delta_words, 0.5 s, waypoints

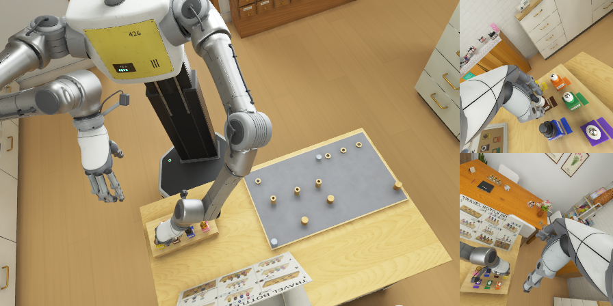R -374 706 370, 0 100 0, 5 0 -100, 104, tips 9 -10 133, 25 112 135, 7 113 135, -11 113 131. L -365 1170 344, 1 100 1, 95 -1 32, 25, tips 15 -29 134, 27 -70 135, 6 -71 135, -11 -46 60. Base. Camera 1253, -11 86 50, 99 13 0

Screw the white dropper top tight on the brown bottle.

R left 2 near 1 L left 2 up 1 near 1 tipnear 1 ccw 65 open 2t500501500i499498500m501498500r500503510 B500500500
